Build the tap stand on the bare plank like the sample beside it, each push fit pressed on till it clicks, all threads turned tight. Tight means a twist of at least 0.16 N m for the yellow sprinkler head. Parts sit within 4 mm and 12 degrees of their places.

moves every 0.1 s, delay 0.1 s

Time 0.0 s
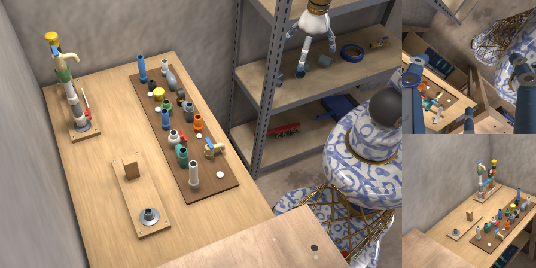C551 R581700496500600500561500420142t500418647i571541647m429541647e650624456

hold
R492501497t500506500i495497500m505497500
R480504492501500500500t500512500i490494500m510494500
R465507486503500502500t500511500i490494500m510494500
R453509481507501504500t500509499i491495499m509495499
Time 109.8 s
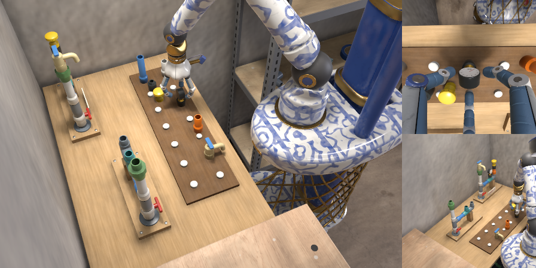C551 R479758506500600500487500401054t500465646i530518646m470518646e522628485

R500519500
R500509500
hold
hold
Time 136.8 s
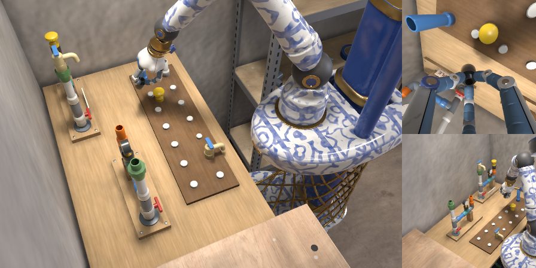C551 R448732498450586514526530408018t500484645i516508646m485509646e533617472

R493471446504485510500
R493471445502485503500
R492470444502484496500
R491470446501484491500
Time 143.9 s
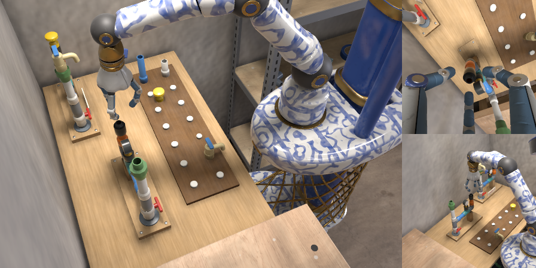C551 R442701446487599499577509436055t500465646i531518647m469518646e530619452

R516499552498511529500
R517501552499512529500
R517502554501512526500
R516501556502513521500
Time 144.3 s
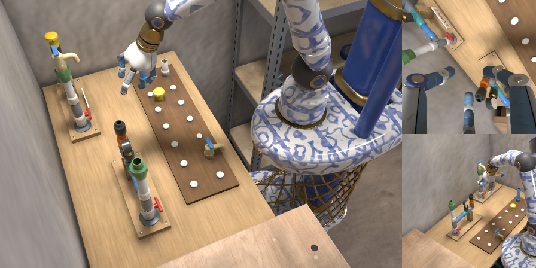C551 R448701468449586502556535425055t500464646i531518647m469518646e552608460

R514501557502514513500
R514501559502515506500
R514503560501515502500
R513507560500514499500
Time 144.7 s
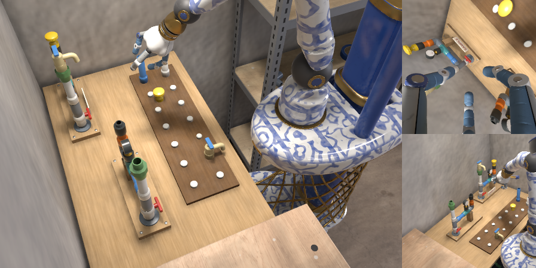C551 R455701496440579517533543416055t500464646i531518647m469518646e557607464

R511519553497514492500
R508533543493513486500e462512507
R504544527489512480500
R501550514486512477500
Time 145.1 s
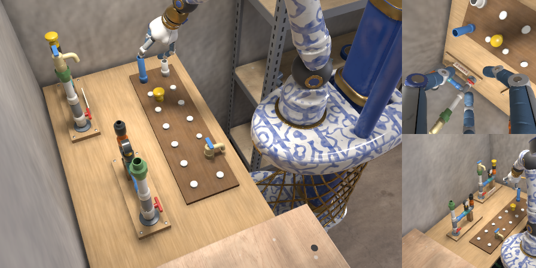C551 R458716511463592515524525406055t500464646i531518647m469518646e543611468

R498553505486511475500
R498554502487510475500
R498554500490508479500
R499551500493505485500
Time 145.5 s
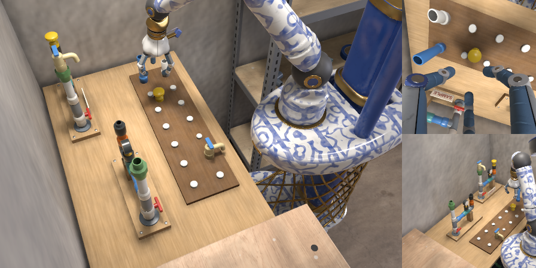C551 R458736512493600503516504401055t500464646i531518647m469518646e519627472

R500543500496502492500
R500532500
R500517500
hold
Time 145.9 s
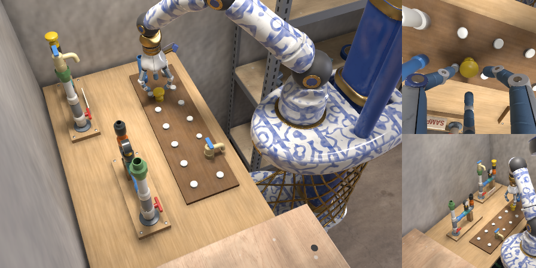C551 R458750512500600500515500401055t500464646i531518647m469518646e511637476

hold
hold
R501508501500501500500
R502517501e493509500
R501520501
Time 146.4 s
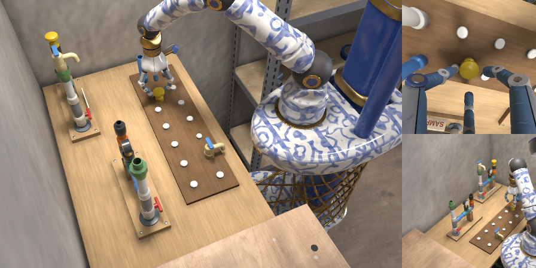C551 R459752512500600500514500401055t500464646i531518647m469518646e510638476

R501516500
R500510500
hold
hold
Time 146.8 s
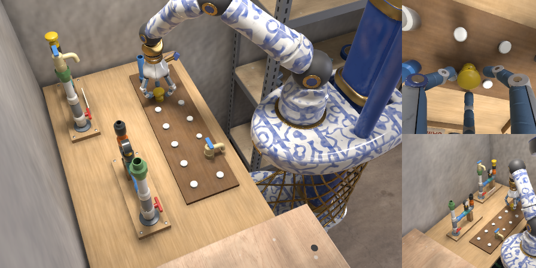C551 R459758512500600500514500401055t500464646i531518647m469518646e508641476

Rt500502500i497499500m502499500
Rt500508500i496498500m507496500
Rt500504500i496498500m504498500
Rt500504500i496498500m504498500
Rt500504500i496498500m504498500
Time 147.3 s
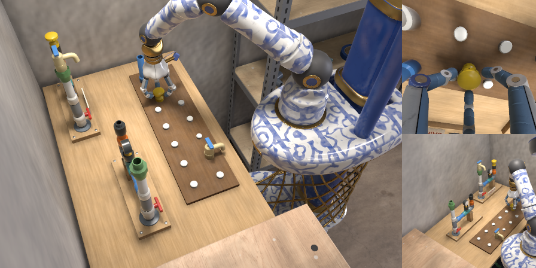C551 R459758512500600500514500401046t500470646i528516647m474515646e508641476

Ri496498500
Rt500501499i497498499
Rt500506498i491495497m508495497
Rt500510496i486491494m513493494
